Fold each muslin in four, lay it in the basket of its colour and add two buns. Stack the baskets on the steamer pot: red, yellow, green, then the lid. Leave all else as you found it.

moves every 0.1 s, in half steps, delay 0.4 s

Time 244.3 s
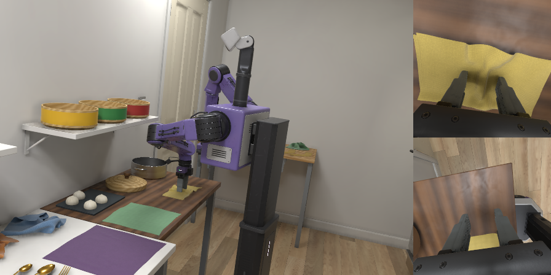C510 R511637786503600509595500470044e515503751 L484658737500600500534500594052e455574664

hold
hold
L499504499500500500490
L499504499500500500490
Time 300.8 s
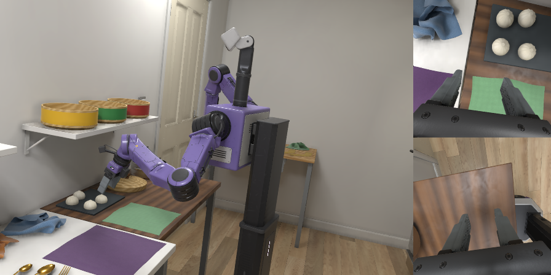C510 R511637786503600509595500470044e515503751 L411629626460591513531500595070e490593558

Le458400474
Le457400482
Le461406489
Le465416497
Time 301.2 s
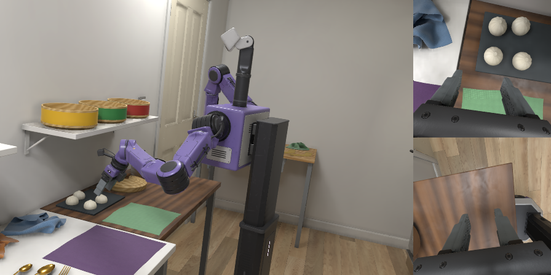C510 R510637786503600509595500470044e515504751 L406633632455588514530500595070e482588557

Le473432500
L492508510500500503503
L477520529503500506500e417386548
L464534546502500509500e394380579
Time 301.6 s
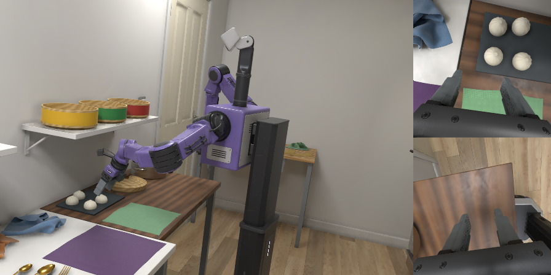C510 R510637786503600509595500470044e515504751 L406633632456588514530500595070e474570554

L463540557504500510500
L469536555
L478522536503500506500
L489508515
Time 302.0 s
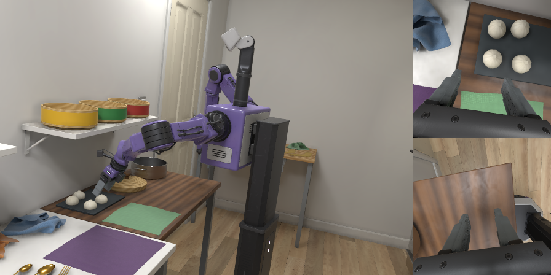C510 R511636785502600509595500470044e515503751 L404635634453587514530500595073e466554556

hold
hold
hold
L493510501501500501497
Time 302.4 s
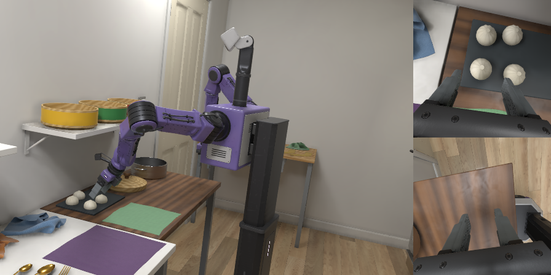C510 R510637786503600509595500470044e515503751 L399641643450585516530500595073e451543571

L487522504
L477536504
L471546507500500500497
L468554507
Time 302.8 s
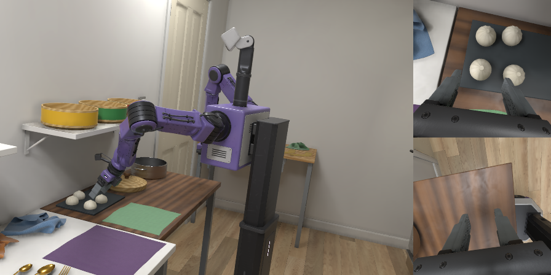C510 R511637786503600509595500470044e515503751 L399641643450585516530500595072e450543572

L468554510
L474546507
L480534505
L489520502
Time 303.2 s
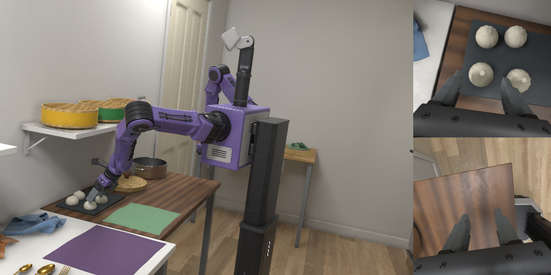C510 R511637786502600509595500470044e515503751 L395647643449585516530500595067e447544576

L496508501
hold
hold
L500498500500500500497
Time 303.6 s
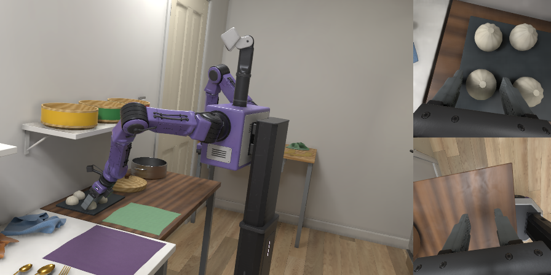C510 R510637786503600509595500470044e515503751 L390655645449585516530500595067e442547583

L500500500500502500496
hold
hold
hold
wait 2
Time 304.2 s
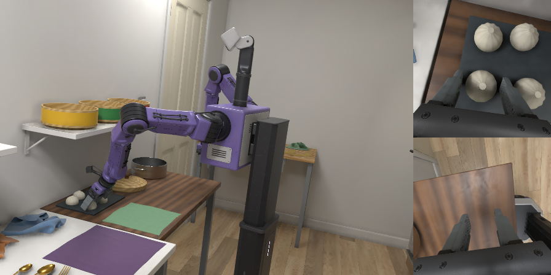C510 R511637786503600509595500470044e515503751 L390656645449585516530500595067e441547584

L500500500500500500497
hold
L500500500500500500497
hold
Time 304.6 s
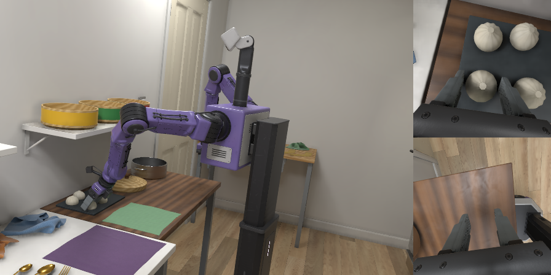C510 R511637786503600509595500470044e515503751 L390656645449585517531500595063e441547584

L500498500500500500497
hold
L500498500500500500497
hold
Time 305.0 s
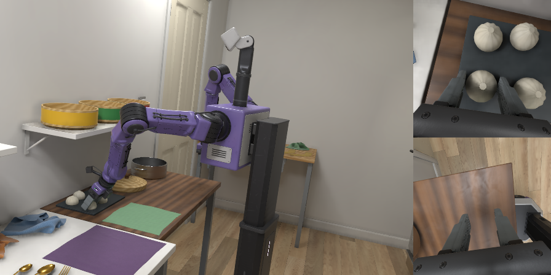C510 R511637786503600509595500470044e515503751 L390656645449585517531500595057e441547584

hold
hold
hold
L504490499500498500497
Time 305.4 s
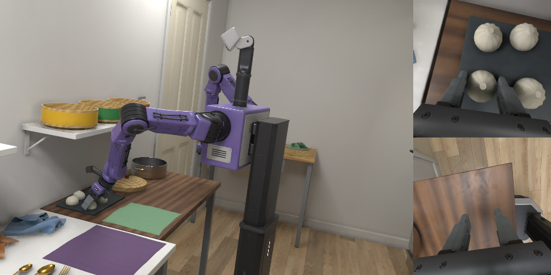C510 R511637786503600509595500470044e515503751 L390656645449585517531500595052e441547584

L509476495500498500496
L516458491500500500509e522484464
L520446490500500500497
L524440484500500500509
L528440477
L535440464499500496500
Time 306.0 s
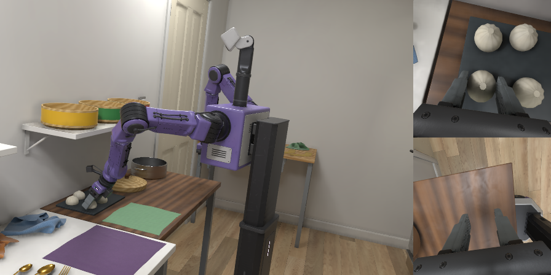C510 R510637786503600509595500470044e515503751 L390654644449585516530500595049e442546583

L544440453496500493500e576516411
L544448447496500490500
L542460451496500490500
L540470458498500491500e612640424
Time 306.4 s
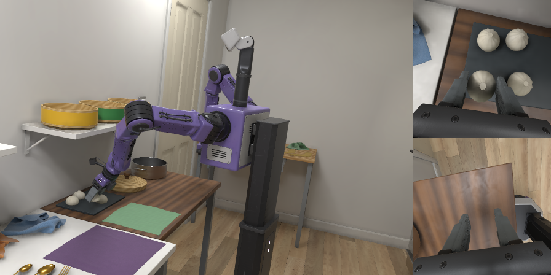C510 R511637786503600509595500470044e515504751 L394644642449585516530500595049e448543574

L543470456496500490500e619656447
L550462436495500488500
L558454421495500486500
L566448411494498484500
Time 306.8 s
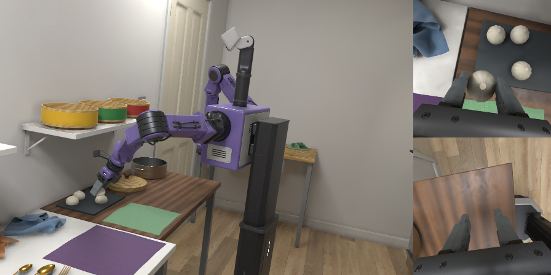C510 R511637786503600509595500470044e515503751 L401635633453587515530500595049e463550558

L564442413494498484500
L558434418492498485500e580522496
L547420433494500487500
L534400451493500490500
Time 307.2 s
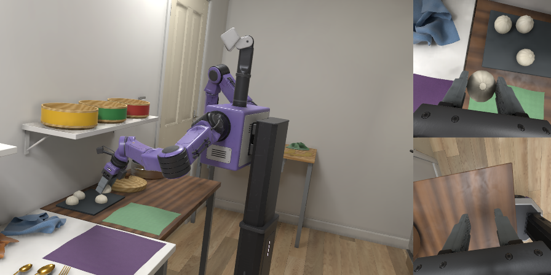C510 R510637786503600509595500470044e515504751 L410628624459590514531499595049e485575551

L519382470
L508372485
L500368494
L496366498
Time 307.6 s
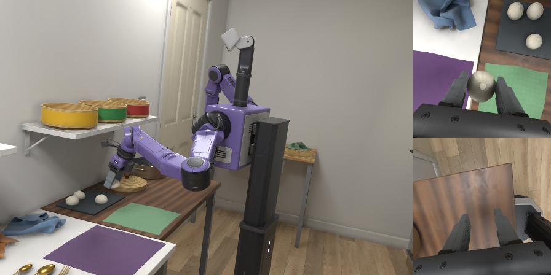C510 R511637786503600509595500470044e515504751 L420617611467594512531499595049e501581550

L494366500500500497500
L494366503
L494364503
L494364503
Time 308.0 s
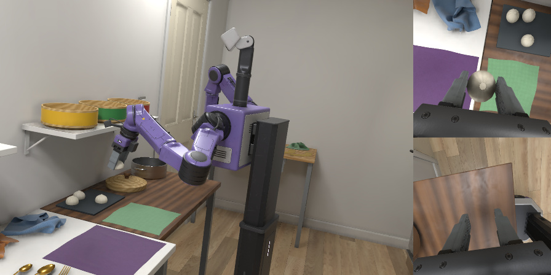C510 R511637786503600509595500470044e515504751 L423596607469594510531500595049e497574548

L493366504
L485368508
L467382517500500503500
L440404529502500509500
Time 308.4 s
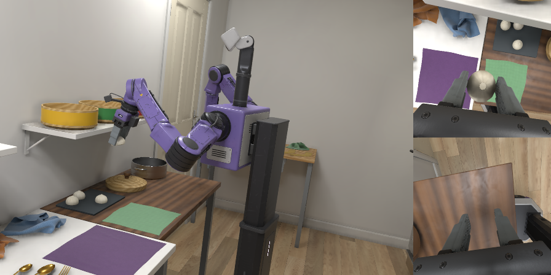C510 R511637786503600509595500470044e515504751 L422572607470595510531499595049e487563547

L416434541505498514500
L400458547506498519500
L391476549506498519500
L388484549505500520500
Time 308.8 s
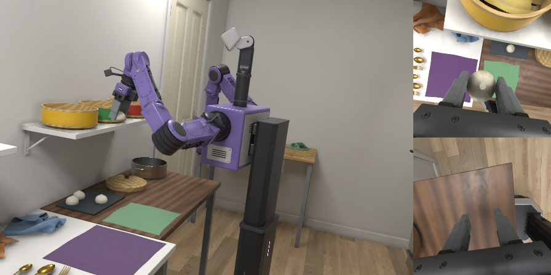C510 R511637786502600509595500470044e515504751 L420550608470595510531500595049e475552551

L388492549506500522500
L391502549507500523500
L404516543507500520500
L426532531
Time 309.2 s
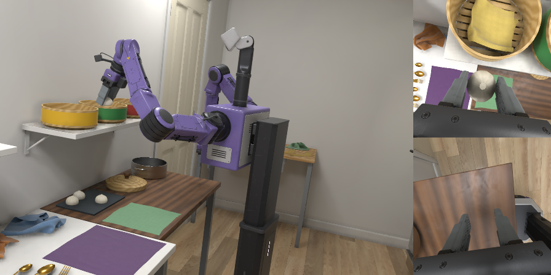C510 R510637786503600509595500470044e515504751 L404540615462592513530500595049e464545558

L451548520
L470560511
L481562506
L490552504
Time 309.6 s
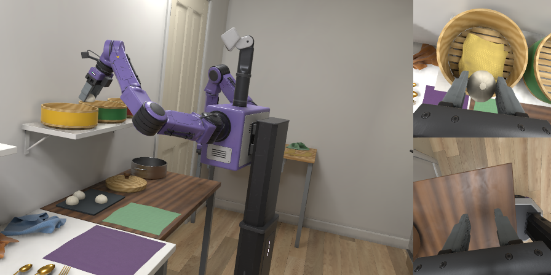C510 R510637786503600509595500470044e515503751 L386540623452586516531500595049e457542564

L494536503
L497518500
L499506501
hold
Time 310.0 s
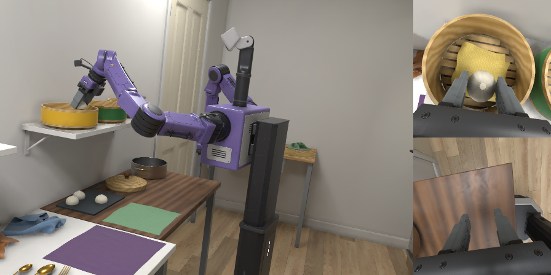C510 R510637786503600509595500470044e515504751 L379551626450585517531500595049e457545564

hold
hold
L500506500
L501512499
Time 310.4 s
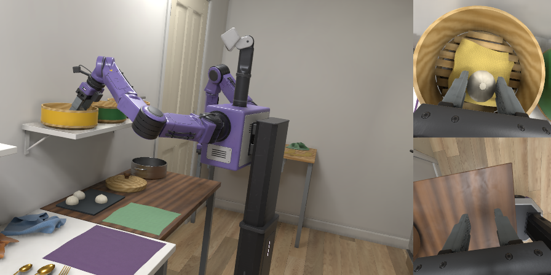C510 R510637786503600509595500470044e515504751 L378554626450585517531500595049e457546563

L501520499499500499500
L501526499
L501524499
L501520499499500499500
L503510500
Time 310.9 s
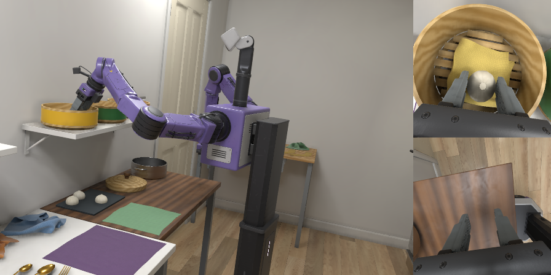C510 R511637786503600509595500470044e515504751 L378555626450585517531499595049e458546563

hold
hold
L500500500
hold
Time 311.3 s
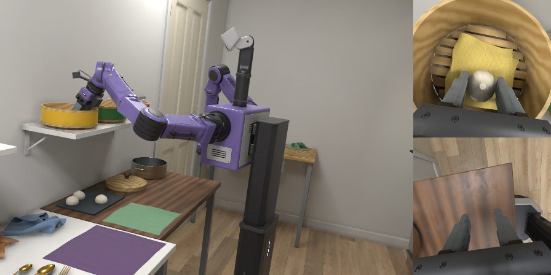C510 R510637786503600509595500470044e515504751 L378559626451585516531500595049e458547562

L500500500500500500510
L500500500500500500507
L500498500
hold
L500498500500500500508
hold
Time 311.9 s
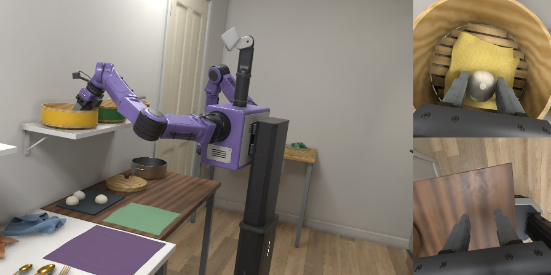C510 R511637786503600509595500470044e515504751 L378560626451586516531500595058e458547562

L500498500
L501496501
hold
hold
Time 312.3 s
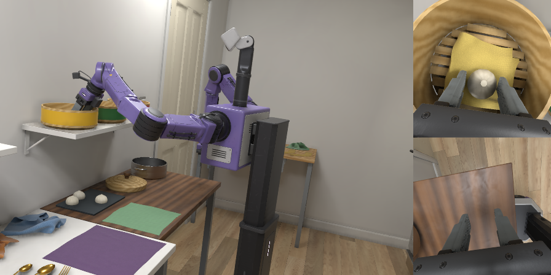C510 R511637786503600509595500470044e515504751 L378560626451586516531500595064e458547562

L500498500500500500503
L500498500500500500503
hold
hold
